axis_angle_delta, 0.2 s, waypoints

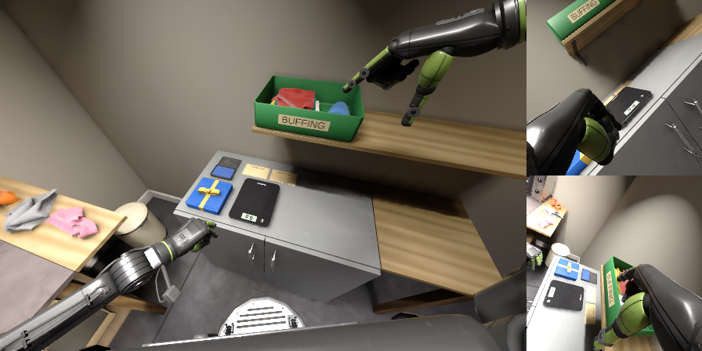R 389 -233 1300, 15 17 -97, 65 73 23, 72, tips 15 -12 123, 15 106 124, 6 44 75, -10 40 66, -21 39 59. L 346 133 892, 34 -34 -88, -63 61 -48, 0, tips 21 -44 81, 17 -48 125, 6 -43 74, -10 -40 66, -22 -39 60. Base. Camera 100 -7 1446, 67 -5 -74, -8 -100 0

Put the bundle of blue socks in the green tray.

right position: -2.3 -0.4 -0.4; rotation: 0.29 -0.15 -0.94 3.2; thumb: 0.0 0.0 0.0; index: 0.0 0.0 0.0; middle: 0.0 0.0 0.1; ring: 0.0 0.0 0.0; little: 0.0 0.0 0.0
left position: 0.0 0.0 0.0; rotation: -0.84 0.52 0.17 0.1; thumb: 0.0 0.0 0.0; index: 0.0 0.1 0.0; middle: 0.0 0.0 0.0; ring: 0.0 0.0 0.0; little: 0.0 0.0 0.0
base: 0.0 0.0 0.0
